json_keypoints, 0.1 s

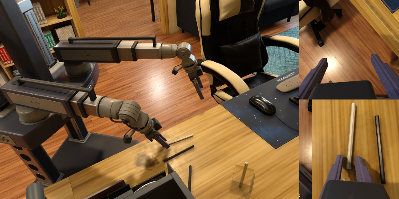R 597 -133 20, 36 27 -89, 60 -80 0, 22. L 689 227 9, 34 3 -94, 17 -99 3, 80. Camera 793 -670 721, -31 71 -64, 95 30 -12
{"right": {"points": [554.2, -165.7, 127.4, 584.6, -116.6, 20.1, 610.0, -150.0, 20.2]}, "left": {"points": [648.2, 223.5, 121.6, 697.1, 178.1, 10.1, 680.2, 276.7, 7.4]}}

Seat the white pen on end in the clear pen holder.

{"right": {"points": [559.8, -162.3, 123.9, 586.2, -115.7, 14.5, 611.6, -149.2, 14.5]}, "left": {"points": [648.1, 223.5, 121.3, 697.1, 178.1, 9.8, 680.3, 276.6, 7.1]}}
